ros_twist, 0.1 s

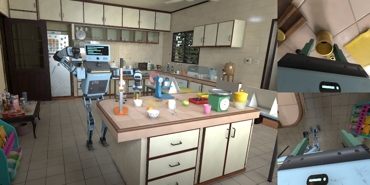R 355 -350 393, 0 0 -100, 0 -100 0, 110. L 573 340 68, 0 0 -100, 85 53 0, 64. Base. Camera 2518 -889 603, -82 53 -21, 54 84 3

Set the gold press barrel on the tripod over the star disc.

right_twist: {linear: {x: 0.000, y: 0.000, z: 0.000}, angular: {x: 0.00, y: 0.00, z: 0.00}}
right_gripper: {position: 0.110}
left_twist: {linear: {x: 0.001, y: 0.000, z: -0.011}, angular: {x: 0.00, y: 0.00, z: 0.00}}
left_gripper: {position: 0.064}
cmd_vel: {linear: {x: 0.000, y: 0.000}, angular: {z: 0.00}}
